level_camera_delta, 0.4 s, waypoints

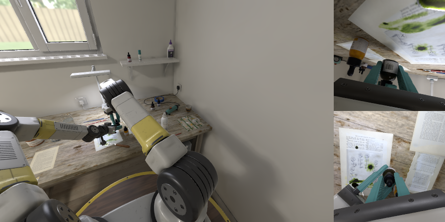R -377 569 742, 0 100 0, 61 0 79, 28. L -377 613 739, 19 50 84, -98 0 22, 40. Camera 663, 0 54 84, 100 0 0

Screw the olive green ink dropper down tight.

R500500500500500500515 L500500500500500500490
